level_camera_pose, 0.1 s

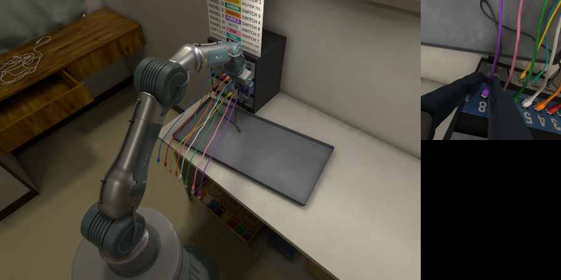R 78 782 916, 24 94 25, -72 0 69, 16. Base. Camera 1681, -7 77 64, 100 9 0
R520696479524594525428500569016 B500500500

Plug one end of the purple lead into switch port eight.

R519695479524594526428500570025
